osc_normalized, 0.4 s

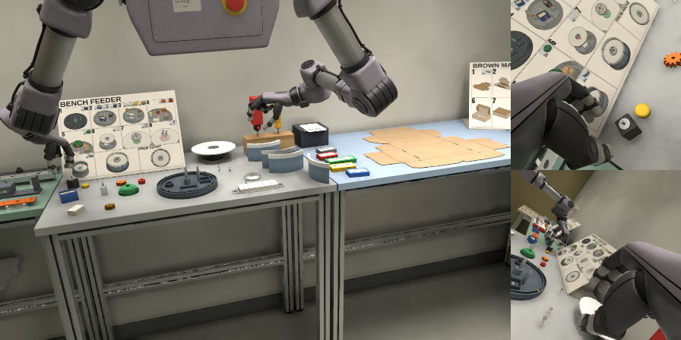R 430 -220 177, 25 51 -82, 36 74 57, 40, tips 15 19 124, 23 74 126, 5 75 125, -11 40 66, -27 37 60. L 539 434 74, 0 0 -100, -79 62 0, 41, tips 15 -19 124, 23 -75 125, 5 -75 126, -11 -40 66, -27 -37 60. Base. Camera -913 130 503, 91 -22 -34, -26 -96 -6

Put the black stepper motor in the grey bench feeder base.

[0.000, 0.000, 0.000, 0.000, 0.000, 0.000, 0.16, 0.000, 0.000, 0.000, 0.000, 0.000, 0.000, 0.000, 0.000, 0.000, 0.000, 0.000, 0.000, 0.000, 0.000, 0.000, -0.031, -0.072, 0.003, 0.004, -0.006, 0.021, 0.16, 0.000, 0.000, 0.000, 0.000, 0.000, 0.000, 0.000, 0.000, 0.000, 0.000, 0.000, 0.000, 0.000, 0.000, 0.000, 0.000, 0.000, 0.000]
